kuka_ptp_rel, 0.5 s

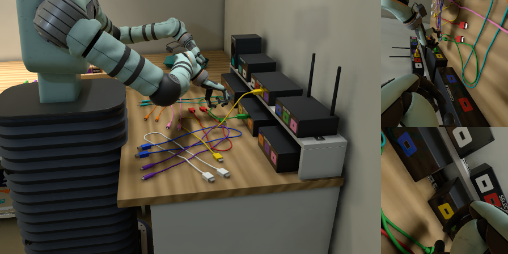R joints 56 9 -64 82 41 -114 107, 505 21 45, 10 -25 -96, 99 -1 11, 8, tips 15 25 90, 15 54 92, 6 37 62. L joints 15 57 -7 104 95 -61 -62, 508 330 120, 60 10 -79, -17 99 0, 7, tips 14 -25 90, 15 -54 91, 5 -36 63. Torso joints 262. Base. Camera 233 -1137 531, 13 90 -43, 99 -15 -2

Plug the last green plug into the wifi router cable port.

R: PTP_REL {A1 0.94, A2 2.61, A3 -1.09, A4 1.28, A5 0.98, A6 2.22, A7 -1.01}
R: GRIP(7.4)
L: GRIP(7.4)
